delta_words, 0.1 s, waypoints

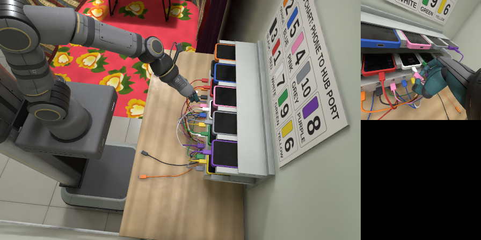R 68 639 424, 36 92 18, 56 -5 -83, 3, tips 16 27 90, 15 49 92, 6 38 53. Base. Camera 832, 4 89 46, 100 -4 0

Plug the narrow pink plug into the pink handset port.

R right 9 up 28 near 15 tipaway 1 cw 34 tipright 1 close 3t500507497i501492496m500500500 B501500500
